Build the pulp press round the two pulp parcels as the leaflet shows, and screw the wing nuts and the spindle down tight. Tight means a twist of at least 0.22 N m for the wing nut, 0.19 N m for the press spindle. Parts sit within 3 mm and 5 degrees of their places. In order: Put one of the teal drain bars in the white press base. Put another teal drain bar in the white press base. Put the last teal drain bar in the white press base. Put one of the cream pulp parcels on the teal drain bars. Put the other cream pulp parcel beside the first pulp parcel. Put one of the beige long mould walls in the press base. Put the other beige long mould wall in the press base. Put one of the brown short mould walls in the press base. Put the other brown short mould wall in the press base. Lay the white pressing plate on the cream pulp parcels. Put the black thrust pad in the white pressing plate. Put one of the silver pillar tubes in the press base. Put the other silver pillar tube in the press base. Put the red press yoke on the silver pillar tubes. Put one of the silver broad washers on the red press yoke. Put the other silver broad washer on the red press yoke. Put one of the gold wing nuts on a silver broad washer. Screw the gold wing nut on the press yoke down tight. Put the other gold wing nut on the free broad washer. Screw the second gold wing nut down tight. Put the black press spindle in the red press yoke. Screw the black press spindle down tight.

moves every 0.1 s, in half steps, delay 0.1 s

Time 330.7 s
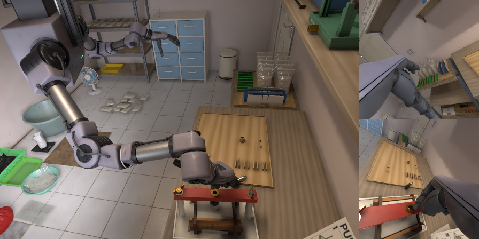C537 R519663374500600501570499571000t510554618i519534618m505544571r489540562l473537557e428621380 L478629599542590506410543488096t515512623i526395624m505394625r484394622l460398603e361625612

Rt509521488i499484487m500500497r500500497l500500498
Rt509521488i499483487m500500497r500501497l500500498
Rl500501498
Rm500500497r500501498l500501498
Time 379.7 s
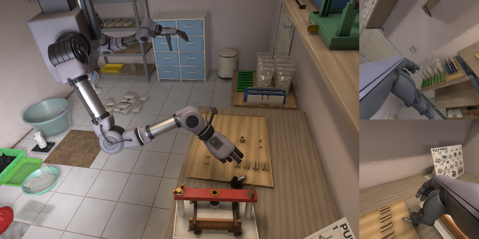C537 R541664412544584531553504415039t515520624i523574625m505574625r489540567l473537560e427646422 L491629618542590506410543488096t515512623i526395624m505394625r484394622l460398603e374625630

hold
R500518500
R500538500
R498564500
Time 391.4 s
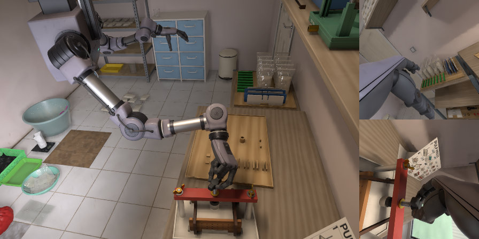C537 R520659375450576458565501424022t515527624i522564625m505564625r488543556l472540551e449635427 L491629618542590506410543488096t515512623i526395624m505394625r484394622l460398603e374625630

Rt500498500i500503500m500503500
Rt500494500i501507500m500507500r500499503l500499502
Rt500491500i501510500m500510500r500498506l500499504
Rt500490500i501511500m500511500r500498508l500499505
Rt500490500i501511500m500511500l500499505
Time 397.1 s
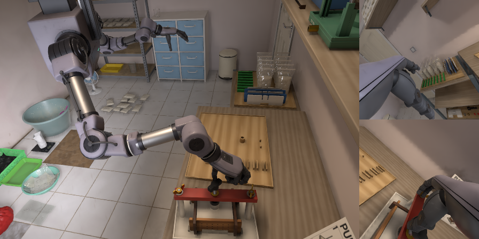C537 R533661379500600500600500491071t515501624i524587625m505587625r489540566l473538560e427625392 L491629618542590506410543488096t515512623i526395624m505394625r484394622l460398603e374625630

R513500447500480500500
R482500448498478500500t499505500
R458502458498478500500t498502500
R442502482500480500500t497500500
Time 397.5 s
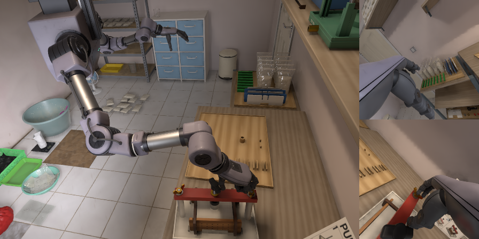C537 R534661370500600499600500507063t518509624i524587625m505587625r489540566l473538560e433620391 L491629618542590506410543488096t515512623i526395624m505394625r484394622l460398603e374625630

R436504507500480500500t497498500
R447504538500482500500t498497500
R464504559502482502500t499496500
R490504569502482502500t500496500
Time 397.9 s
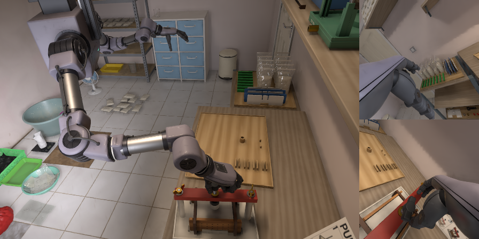C537 R523661373500600498598500520063t513509624i524587625m505587625r489540566l473538560e420612380 L491629618542591506410543488096t515512623i526395624m505394625r484394622l460398603e374625630

R516502564502482500500t502496500
R541502547502484500500
R555502524502486500500t503501501
R559500498500486500500
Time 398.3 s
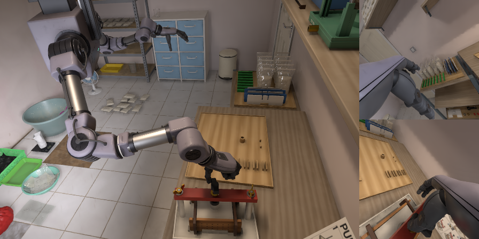C537 R527662384500600500595500533071t514501624i524587625m505587625r489540566l473538560e422617384 L491629618542591506410543488096t515512623i526395624m505394625r484394622l460398603e374625630

R549500472500486500500t501506501
R526500454500488500500t500507500
R501500443498490500500t498505500
R473502447498490500500
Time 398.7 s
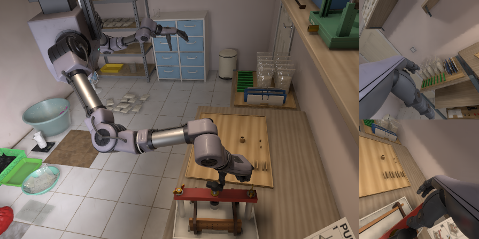C537 R535662379500600500591500541064t518508625i524587625m505587625r489540566l473538560e438620393 L491629618542590506410543488096t515512623i526395624m505394625r484394622l460398603e374625630

R454502462500492500500t497499500
R442502486500494500500
R439502512500494500500t498496500
R451504538t500495499
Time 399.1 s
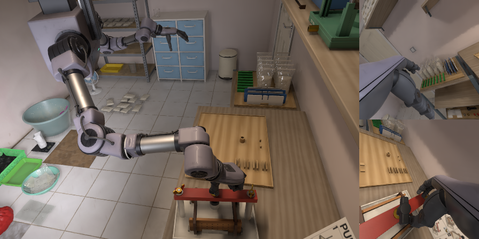C537 R526662372500600499589500546062t514510625i524587625m505587625r489540566l473538560e431615386 L491629618542590506410543488096t515512623i526395624m505394625r484394622l460398603e374625630

R468504555
R492502558502498500500t502496499
R507500544t502498500
R503500505t503500500
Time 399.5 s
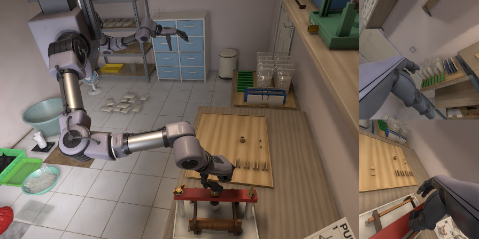C537 R521663382500600499588500548069t513504624i524587625m505587625r489540566l473538560e420612380 L491629618542591506410542488096t515512623i526395624m505394625r484394622l460398603e374625630

R490500466t503501501
R482500450t502502501
R486498461t500502500
R493498481t499502500
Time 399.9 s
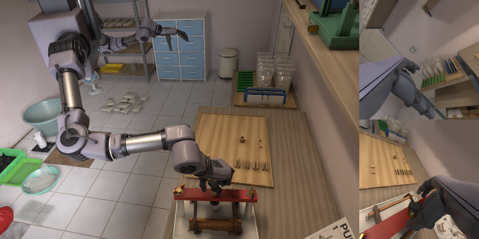C537 R519663376500600500588500548068t516505624i524587625m505587625r489540566l473538560e420609379 L491629618542590506410543488096t515512623i526395624m505394625r484394622l460398603e374625630

R497500493
hold
Rt500502500i500498500m500498500
Rt500505500i499494500m500495500
Rt500505500
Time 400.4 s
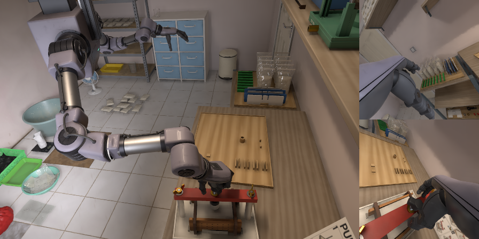C537 R518663375500600500588500548066t515506624i524587625m505587625r489540566l473538560e419608378 L491629618542590506410543488096t515512623i526395624m505394625r484394622l460398603e374625630

Rt500505500i499495500m500495500
Rt500504500i500495500m500495500
Rt500504500i500495500m500495500
Rt500504500i500495500m500495500
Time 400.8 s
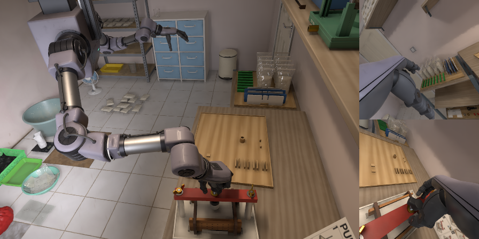C537 R518663375500600500588500548053t515512624i524580625m505581625r489540566l473538560e419608378 L491629618542590506410543488096t515512623i526395624m505394625r484394622l460398603e374625630

Rt500504500i500495500m500496500
Rt500504500i500495500m500496500
Rt500504500i500495500m500496500
Rt500504500i500495500m500496500
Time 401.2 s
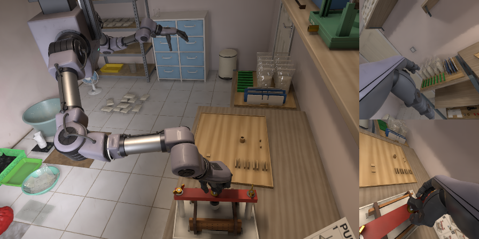C537 R518663375500600500588500548043t515517624i523574625m505575625r489540566l473538560e419608378 L491629618542590506410543488096t515512623i526395624m505394625r484394622l460398603e374625630

Rt500504500i500495500m500496500
Rt500504500i500495500m500496500
Rt500504500i500495500m500496500
Rt500504500i500495500m500496500
